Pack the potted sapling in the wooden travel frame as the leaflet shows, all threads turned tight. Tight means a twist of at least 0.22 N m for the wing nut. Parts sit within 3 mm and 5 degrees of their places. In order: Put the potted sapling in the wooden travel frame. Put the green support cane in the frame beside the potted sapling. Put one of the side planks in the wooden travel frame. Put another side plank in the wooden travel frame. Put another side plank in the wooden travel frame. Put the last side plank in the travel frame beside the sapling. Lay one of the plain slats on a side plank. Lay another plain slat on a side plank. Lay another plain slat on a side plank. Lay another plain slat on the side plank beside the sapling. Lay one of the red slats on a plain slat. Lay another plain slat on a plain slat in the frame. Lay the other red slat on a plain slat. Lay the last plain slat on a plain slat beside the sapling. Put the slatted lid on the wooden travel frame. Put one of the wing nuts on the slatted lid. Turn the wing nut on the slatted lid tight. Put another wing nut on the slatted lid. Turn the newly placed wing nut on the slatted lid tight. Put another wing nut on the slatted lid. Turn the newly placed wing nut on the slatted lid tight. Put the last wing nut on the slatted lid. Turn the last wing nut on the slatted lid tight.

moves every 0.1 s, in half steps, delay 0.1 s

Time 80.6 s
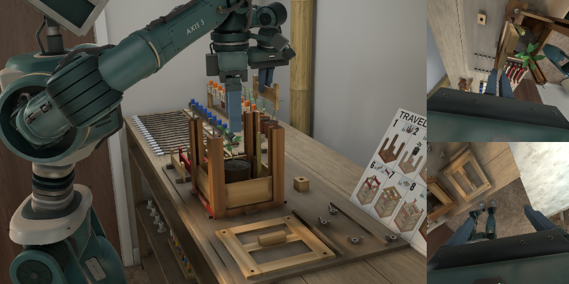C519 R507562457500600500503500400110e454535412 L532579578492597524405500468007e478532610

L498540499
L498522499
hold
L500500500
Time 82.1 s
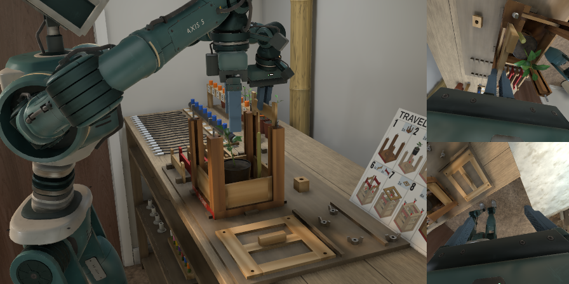C519 R507562457500600500503500400110e454535412 L532590577491597523405499468007e479536612

hold
L500518500500498500508e504502497
L500540500501498503500e505512498
L498558499496500512500e512528493
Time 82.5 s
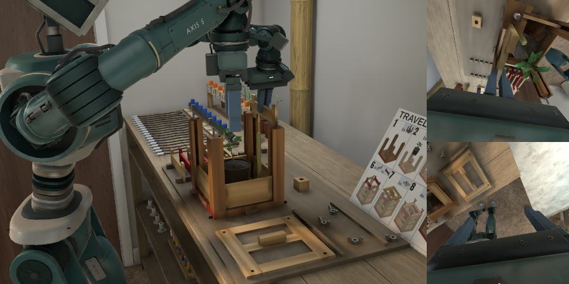C519 R507562457500600500503500400110e454535412 L532594577490597524406499467007e479537612

L499566497492500521500
L496570498490500529500
L496574498488500534508
L498574499486500538508
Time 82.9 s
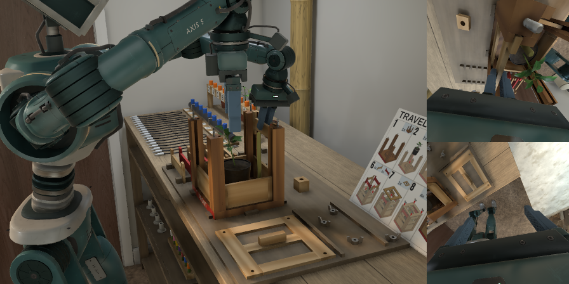C519 R507562457500600500503500400110e454535412 L532608577472595517408479468012e484548607

L498572499487502536508
L500562500491500522508
L500552500498500508508
L499540502
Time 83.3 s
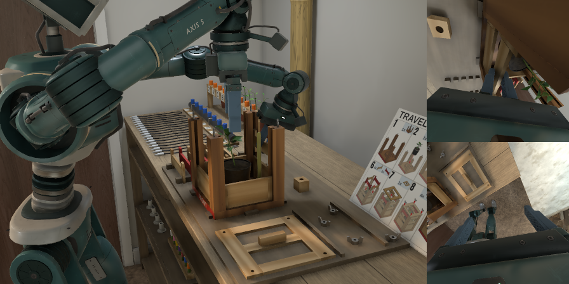C519 R507562457500600500503500400110e454535412 L531621577457590512412462470017e487560599

L499528502
L500516500
L500512500499500502500
L500510500
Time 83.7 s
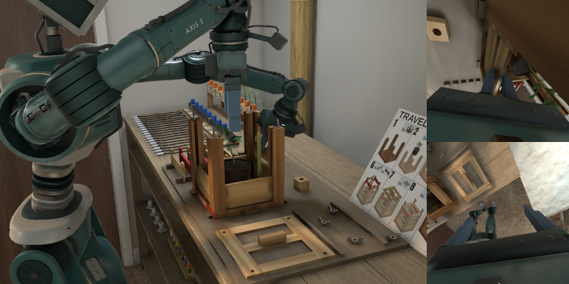C519 R506562457500600500503500400110e454535412 L531624577457590512412462470016e487562599

hold
L500508500500500500510
L500504500
L500498500
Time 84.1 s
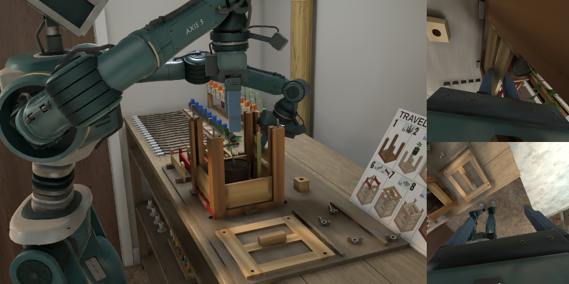C519 R507562457500600500503500400110e454535412 L531625577457589512413462470026e487563599

hold
L502492501
L505480503e501486494
L508464502500500500496e499476493
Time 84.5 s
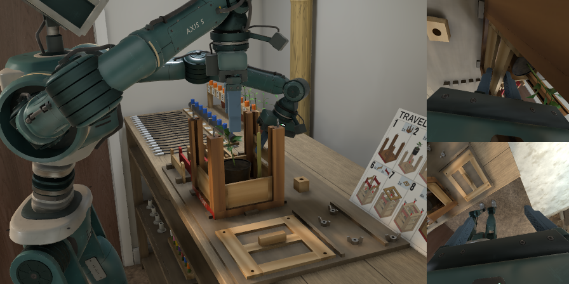C519 R507562457500600500503500400110e454535412 L532623577457589512413462470026e487561598

L509454504
L511456510
L520468523
L524480537
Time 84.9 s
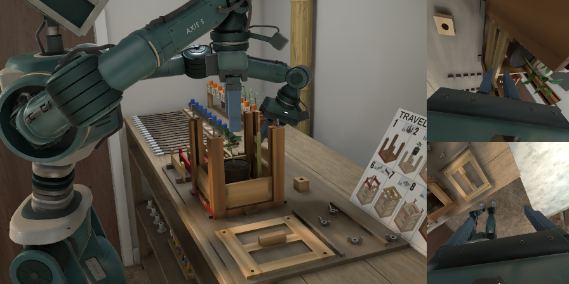C519 R507562457500600500503500400110e454535412 L535614580457590512412462470022e487558596

L523486547501500498500
L523490552502500496500
L522492555502500496500
L517494564504500493500
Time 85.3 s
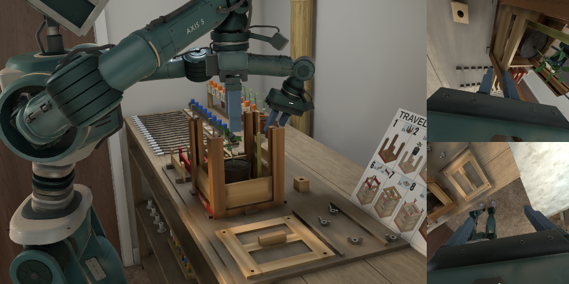C519 R507562457500600500503500400110e454535412 L540612591459590512412464470022e488560590

L510492574505500489500
L498496577504500488500
L486500569504500488500e470462606
L473504563504500487500e462460608
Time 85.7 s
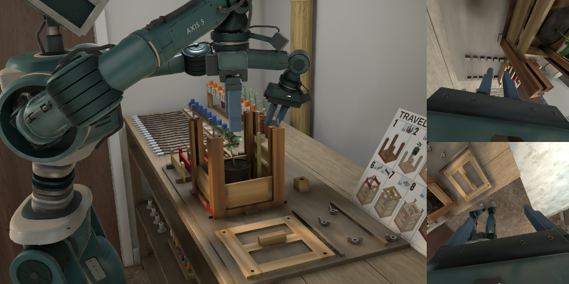C519 R507562457500600500503500400110e454535412 L540611606466593515409472469022e484555609

L461512561504500487500e448468610
L451520558505500485500e441476605
L445526553505500485500
L440532544504500487500
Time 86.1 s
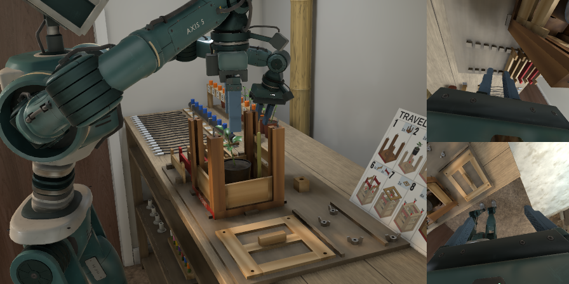C519 R507562457500600500503500400110e454535412 L530615619477596519407484467022e473549631

L440540540504500487500
L440544535504500487500
L440548531504502487500
L440552526503502490500
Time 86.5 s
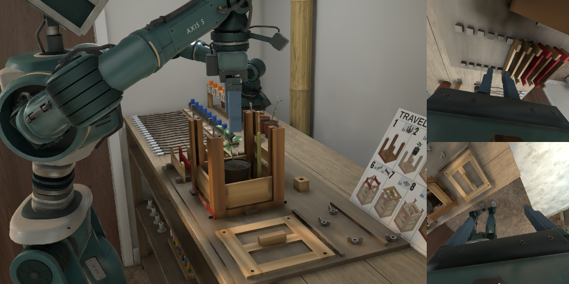C519 R507562457500600500503500400110e454535412 L517624628488597523406496467022e459551646

L442558523502500492500e453516537
L454556517e465512525
L468544511
L481530506
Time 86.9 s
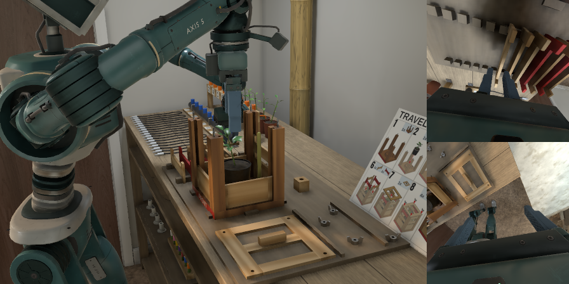C519 R507562457500600500503500400110e454535412 L507635632492597523406500467022e451554652

hold
hold
hold
hold
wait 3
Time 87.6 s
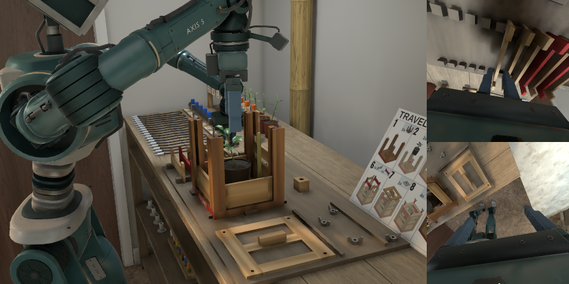C519 R507562457500600500503500400110e454535412 L507637632492597523406500467022e451555653

L500512500
L499524497e505516498
L499532497503500499500e502524501
L500532500
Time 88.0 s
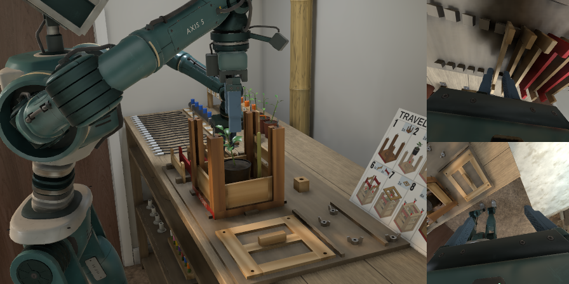C519 R507562457500600500503500400110e454535412 L507641632492597524406500467022e452558652

L500530500
L500524500500502500478
L500514500
hold
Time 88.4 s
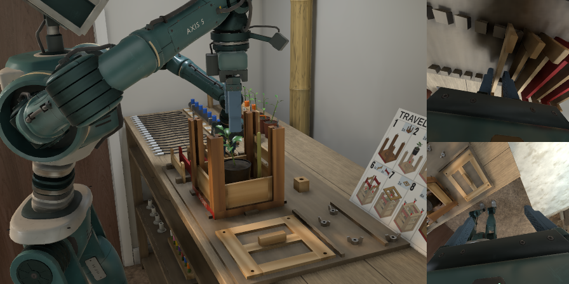C519 R507562457500600500503500400110e454535412 L507646632492597525405500468012e453560652

hold
hold
hold
L500498500
L500482500
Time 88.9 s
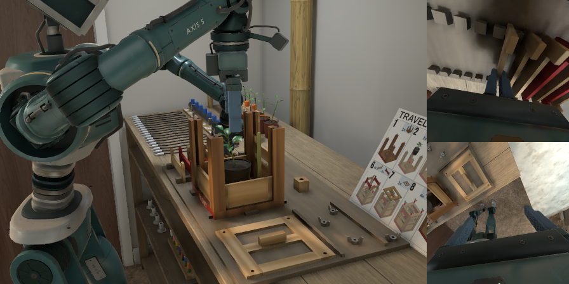C519 R507562457500600500503500400110e454535412 L507646632492597525405500468007e453560652

L499460497
L498432495
L496410489500498500500
L495402475499494502500e487466505
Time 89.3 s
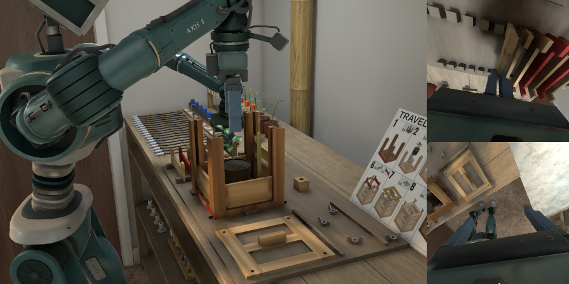C519 R507562457500600500503500400110e454535412 L506632630492597525405501468007e450556654

L491404464499488502500e494464499
L488414456500482500500e504466493
L487426454500476500500
L487432449499470502500
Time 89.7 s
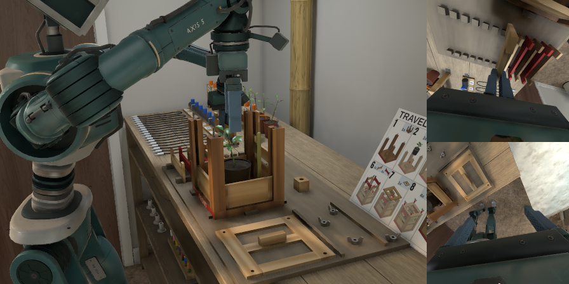C519 R507562457500600500503500400110e454535412 L503614622489597523410501456007e450549653

L489434445499468502500
L489438441500464500500
L490442439500462500500
L493442438500460500500e526466470
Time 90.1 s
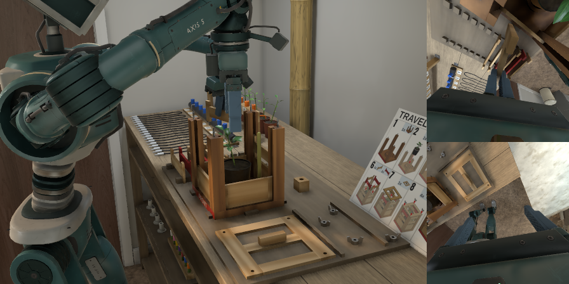C519 R507562457500600500503500400110e454535412 L501600609483597519425500434007e454543648

L498444437499460502500e524464470
L502448436499460502500
L508450435500458500500
L513454433500458500500
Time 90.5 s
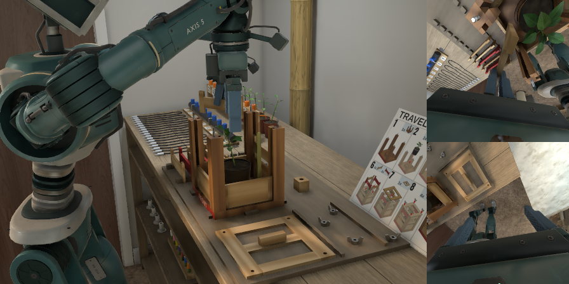C519 R507562457500600500503500400110e454535412 L501588595478597513448500414007e460536641

L517458430500458500500
L521464430500458500500e530474452
L527468428498460499500e529474450
L529474427498460499500e528478447
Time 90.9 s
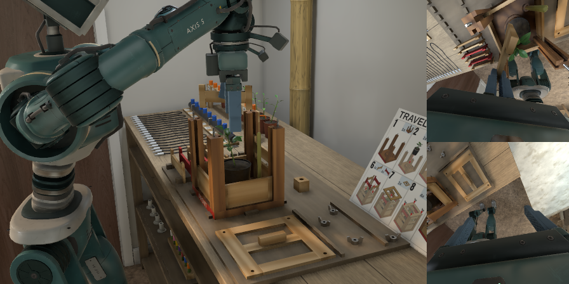C519 R507562457500600500503500400110e454535412 L505580580474597505477499403007e467531630

L528478425500460500500
L527484422500462500500
L527488422500464500500
L527496424499466497500
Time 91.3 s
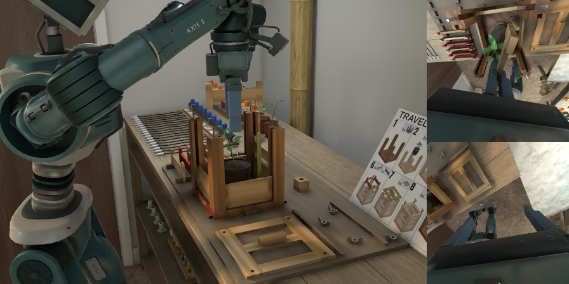C519 R507562457500600500503500400110e454535412 L511576563473596498506499400007e473528617

L524506425499468497500e523496444
L521522430500472500500e521502448
L519536440500476500500e518510460
L512542461498484499500
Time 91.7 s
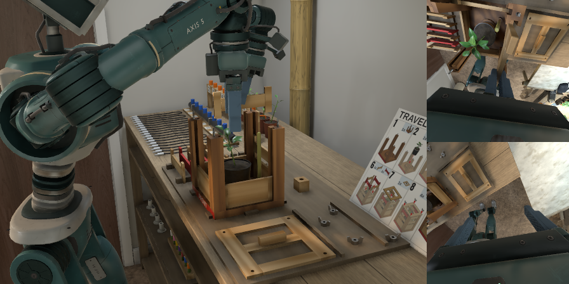C519 R507562457500600500503500400110e454535412 L515580548475596492527499404007e478529606

L507538481498490499500
L503522495498494499500
L500508500500498500500
hold
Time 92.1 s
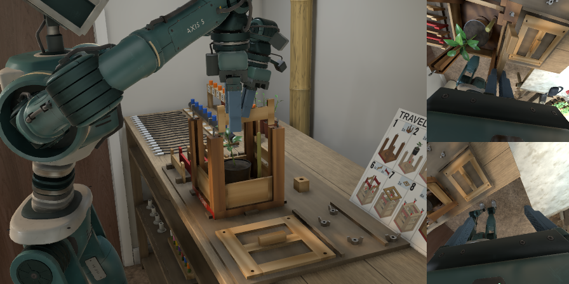C519 R507562457500600500503500400110e454535412 L516585545475596490532499405007e479531605

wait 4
L498508499
L498518499
L499522502
L501518503
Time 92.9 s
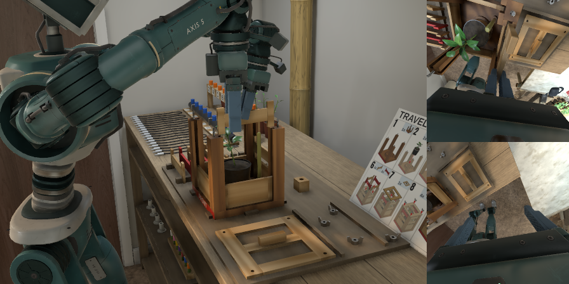C519 R507562457500600500503500400110e454535412 L516588545475596490532499405007e479533606

L500512500
hold
hold
hold
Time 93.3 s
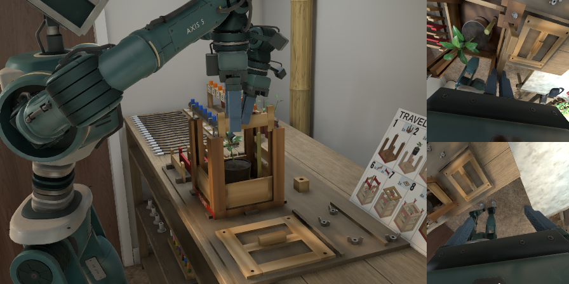C519 R507562457500600500503500400110e454535412 L516590545475596490532499405007e480533606

L500518500500500500508
L500538500502500501500
L499556502511500505500e512518481
L499566502521500508500e518520460
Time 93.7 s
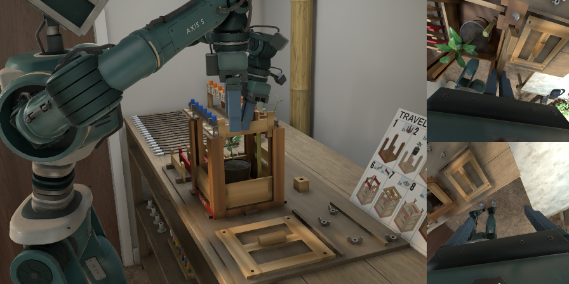C519 R507562457500600500503500400110e454535412 L516597545474596493532502405007e481536604

L499572502529500510500e520524441
L498574504537500511508e521534426
L498574504539502512508
L499570502534502512508
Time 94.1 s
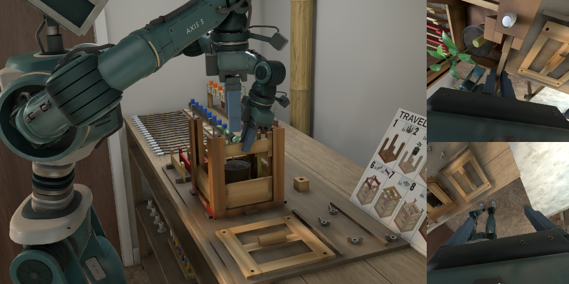C519 R507562457500600500503500400110e454535412 L516612546466593515531526409013e485543591

L499562502523500507508
L500552500510500503508
L500538500
L500528500502500501508
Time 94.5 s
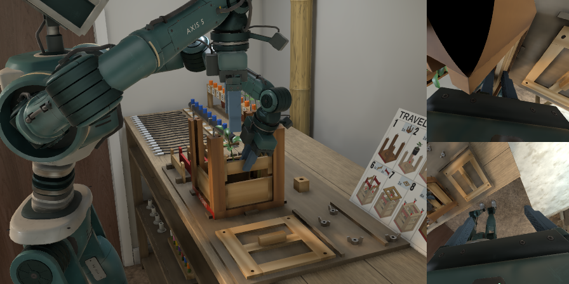C519 R507562457500600500503500400110e454535412 L516623546463590524530536411016e487551584

L500516500
hold
hold
hold
L500502500500500500510
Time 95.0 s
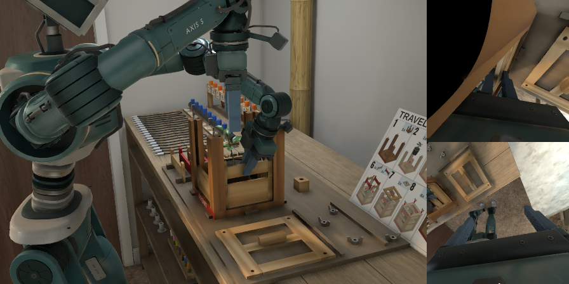C519 R507562457500600500503500400110e454535412 L516624546463590525530537412017e487552583

L500498500
hold
L500494500
L502480496
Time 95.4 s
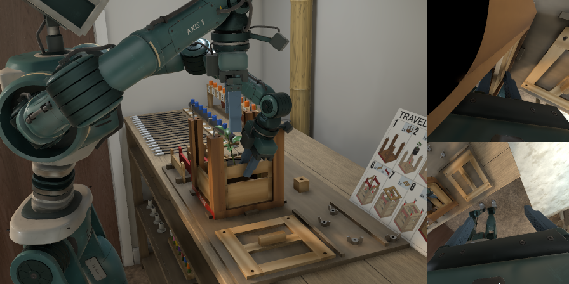C519 R507562457500600500503500400110e454535412 L516624546463590525530537412027e487552584

L504462493500500500495e496478494
L503440490498504499500e493460492
L504422488498508499500
L503416490498512499500
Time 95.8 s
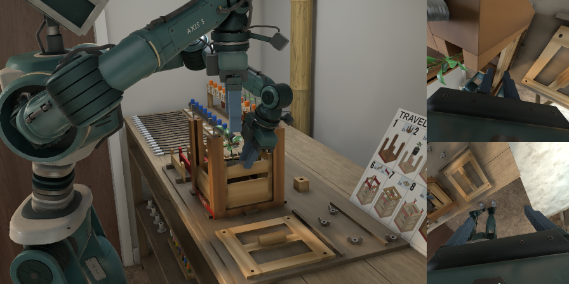C519 R507562457500600500503500400110e454535412 L517614544464590525528536411022e486545582

L504420491496516500500
L505432489496516500500
L504448491498514499500
L499470506498514499500
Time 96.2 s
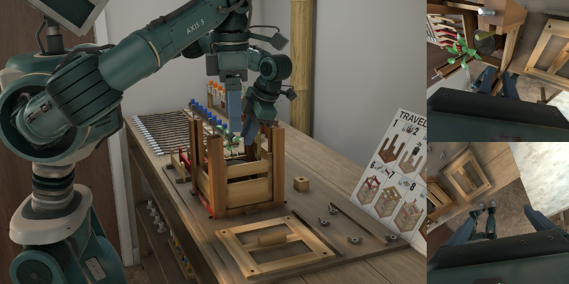C519 R507562457500600500503500400110e454535412 L517598542468591526518533407022e484538581

L494488526497514501500
L489494553496518500500e492474556
L486492569494524499500e485468575
L481488578493528501500e481472584
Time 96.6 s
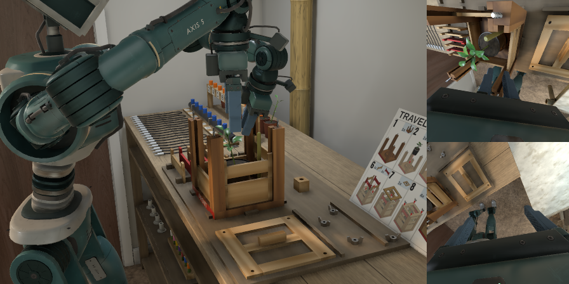C519 R507562457500600500503500400110e454535412 L516594550472592528506531405022e482533592

L481490580493532501500e477480587
L482492582493534501500e473484587
L482496582492534503500e470492583
L482498582492534503500e466498582
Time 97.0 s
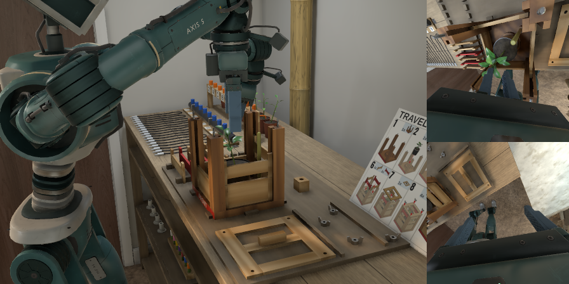C519 R507562457500600500503500400110e454535412 L512593567479593529483525405022e476529611

L482504582492536503500e462502582
L482510581492538503500e459508578
L481516580491538505500e459514573
L481524578493536505500
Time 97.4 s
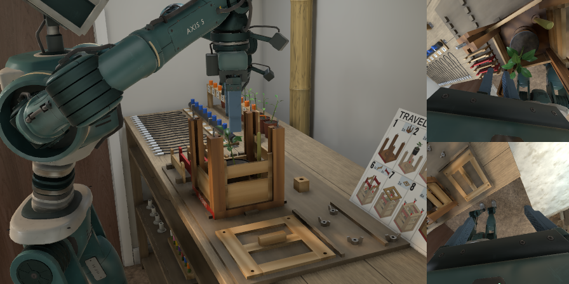C519 R507562457500600500503500400110e454535412 L508594585485595527457519412022e468531629

L482532576493536505500
L483540574495536506500
L485546571495536506500
L485552566495536506500
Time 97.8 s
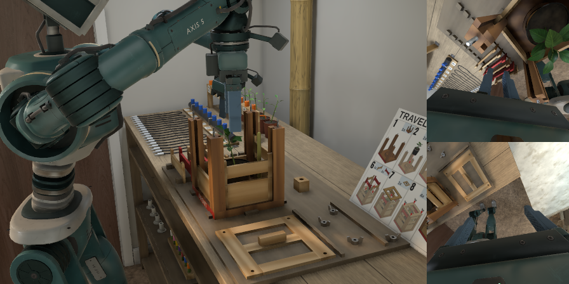C519 R507562457500600500503500400110e454535412 L505602602489596526434512426022e459538642

L486558564495534506500e462530541
L485564562495532506500e465530534
L487564558495532506500e466532532
L488566552496530507500e473538527
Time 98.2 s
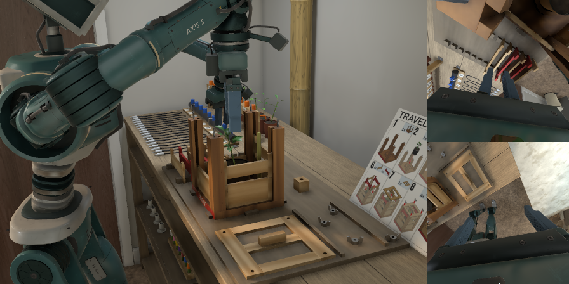C519 R507562457500600500503500400110e454535412 L502615616491597524417506445022e451545651

L489570548497526505500e477548524
L491570545498524504500
L492566538498520504500
L493554528498514504500
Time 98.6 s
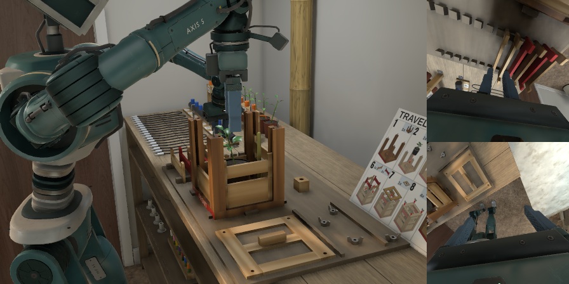C519 R507562457500600500503500400110e454535412 L500630626492597524407502462022e447554655

L496540518499508502500
L498522508500504500500
hold
hold
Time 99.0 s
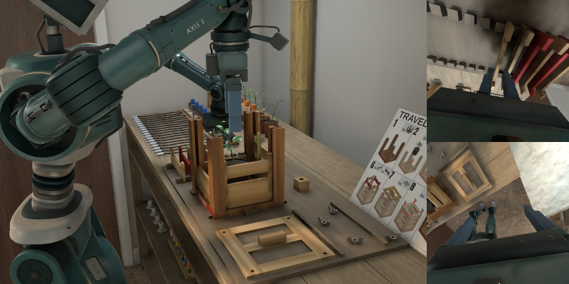C519 R507562457500600500503500400110e454535412 L499637629492597524405500467022e447556655

hold
hold
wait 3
L502510501
L502522501
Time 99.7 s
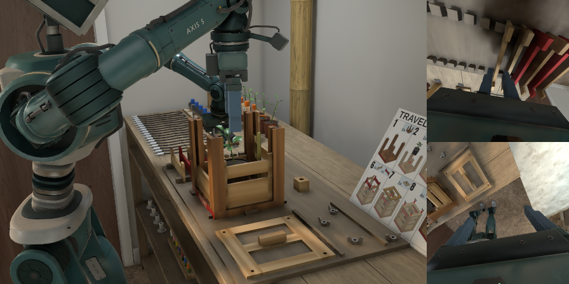C519 R507562457500600500503500400110e454535412 L499638629492597524405500467022e447556655

L500530500e505520498
L501532498
L500530500
L500524500500500500478
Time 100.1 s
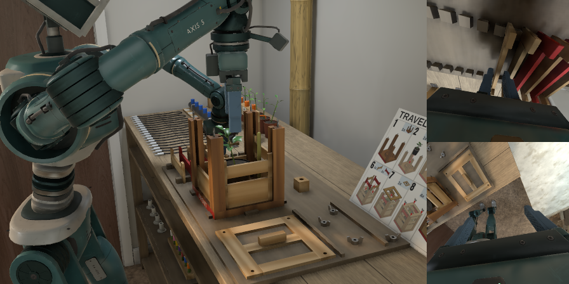C519 R507562457500600500503500400110e454535412 L500644629492597524405500467022e448559655

L500514500
hold
hold
hold
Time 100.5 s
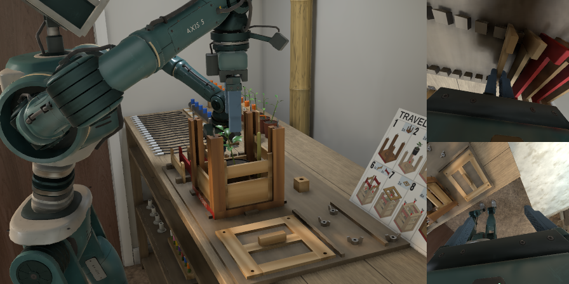C519 R507562457500600500503500400110e454535412 L500646629492597524405500467007e449560654

hold
L500496500
L500482500
L500460500
L498432495
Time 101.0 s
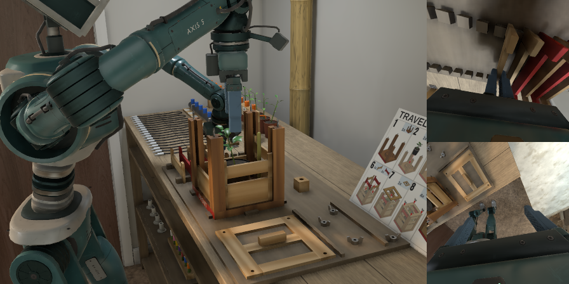C519 R507562457500600500503500400110e454535412 L500642629492597524405500467007e448559655

L498408490
L495392479
L491388469e494464499
L489390454e504458493
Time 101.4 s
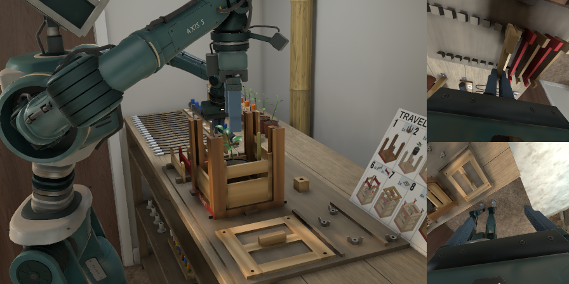C519 R507562457500600500503500400110e454535412 L498620625492597524405500468007e444553656

L487394445e514456485
L485402435
L485406428
L485416417
